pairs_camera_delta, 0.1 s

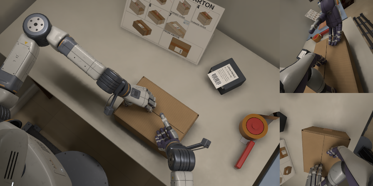R 90 115 1162, -36 -76 54, 14 53 84, 96, tips 15 -12 123, 21 106 124, 4 107 126, -13 107 122, -28 104 102. L -5 56 1238, 1 33 94, -98 -20 8, 85, tips 15 4 124, 21 -97 126, 5 -97 126, -13 -98 121, -28 -98 105. Base. Camera 1317, 0 -33 -94

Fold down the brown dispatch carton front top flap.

R: position x=-1 y=+4 z=+6 rotation rx=-0.1 ry=-0.7 rz=+0.3 thumb thumb_x=+0 thumb_y=+0 thumb_z=+0 index index_x=+0 index_y=+1 index_z=+0 middle middle_x=-4 middle_y=+16 middle_z=-5 ring ring_x=+0 ring_y=+0 ring_z=+0 little little_x=+0 little_y=+0 little_z=+0 | L: position x=+0 y=+2 z=+8 rotation rx=-0.2 ry=-0.4 rz=+0.6 grip=-1 thumb thumb_x=+0 thumb_y=+0 thumb_z=+1 index index_x=+0 index_y=+0 index_z=+0 middle middle_x=+1 middle_y=+3 middle_z=+1 ring ring_x=+0 ring_y=+0 ring_z=+0 little little_x=+0 little_y=+0 little_z=+0 | base forward=+0 left=+0 turn_left=+0.0
